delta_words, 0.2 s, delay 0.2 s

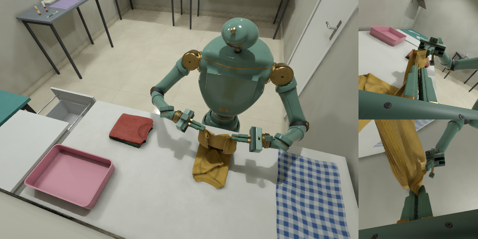R 90 743 537, 86 4 -50, 50 -24 83, 3. L 236 745 481, -98 5 19, 17 -25 95, 4. Base. Camera 964, -3 78 63, 100 3 0

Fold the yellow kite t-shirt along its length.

R right 19 up 3 away 55 tipnear 12 tipleft 4 close 3 L right 19 up 2 away 55 tipnear 12 cw 1 tipleft 5 close 4 B500500500
